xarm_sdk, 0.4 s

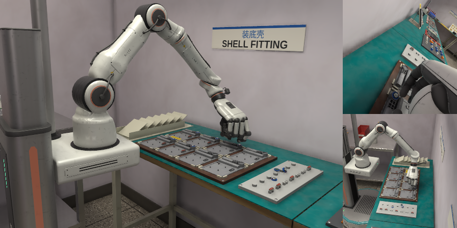R 658 -119 30, 0 0 -100, 10 -99 0, 16, tips 24 40 155, 24 94 157, 9 62 105, -14 57 94, -31 55 85. Base. Camera -341 -998 456, 58 78 -23, 81 -59 2
arm.set_servo_cartesian([658.2, -118.7, 29.8, 179.8, -0.2, 6.0])
arm.set_gripper_position(101)
arm.move_thumb(24.5, 40.1, 155.0)
arm.move_index(24.4, 93.5, 157.2)
arm.move_middle(9.0, 61.7, 105.2)
arm.move_ring(-13.7, 56.8, 93.5)
arm.move_little(-30.5, 55.4, 84.5)
base.move(0.0, 0.0, 0.0)

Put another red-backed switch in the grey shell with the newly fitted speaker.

arm.set_servo_cartesian([652.5, -135.8, 43.7, 179.8, -0.1, 5.7])
arm.set_gripper_position(68)
arm.move_thumb(24.5, 43.7, 154.0)
arm.move_index(24.9, 88.7, 155.7)
arm.move_middle(9.0, 61.7, 104.2)
arm.move_ring(-13.8, 57.3, 92.5)
arm.move_little(-30.3, 55.5, 84.4)
base.move(-0.1, 0.0, 0.0)
